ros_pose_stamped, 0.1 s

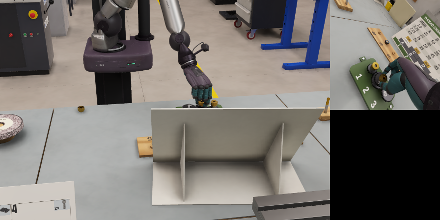R 402 338 60, 0 0 -100, 85 52 1, 9, tips 13 29 124, 18 63 125, 7 45 69, -10 42 62, -21 41 56. Base. Camera 1657 86 699, -88 8 -47, 9 100 0
pose: {position: {x: 0.4023, y: 0.3383, z: 0.0604}, orientation: {x: 0.490, y: 0.872, z: 0.003, w: 0.001}}
gripper: {position: 0.0094}
thumb: {thumb_x: 0.0132, thumb_y: 0.0294, thumb_z: 0.1241}
index: {index_x: 0.0176, index_y: 0.0626, index_z: 0.1250}
middle: {middle_x: 0.0065, middle_y: 0.0450, middle_z: 0.0692}
ring: {ring_x: -0.0096, ring_y: 0.0418, ring_z: 0.0618}
little: {little_x: -0.0211, little_y: 0.0406, little_z: 0.0562}
base: {forward: 0.0000, left: 0.0000, turn_left: 0.000}

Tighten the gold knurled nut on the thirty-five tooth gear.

pose: {position: {x: 0.4019, y: 0.3387, z: 0.0607}, orientation: {x: 0.490, y: 0.872, z: 0.003, w: 0.001}}
gripper: {position: 0.0000}
thumb: {thumb_x: 0.0152, thumb_y: 0.0284, thumb_z: 0.1241}
index: {index_x: 0.0156, index_y: 0.0646, index_z: 0.1250}
middle: {middle_x: 0.0065, middle_y: 0.0449, middle_z: 0.0692}
ring: {ring_x: -0.0097, ring_y: 0.0418, ring_z: 0.0620}
little: {little_x: -0.0215, little_y: 0.0406, little_z: 0.0562}
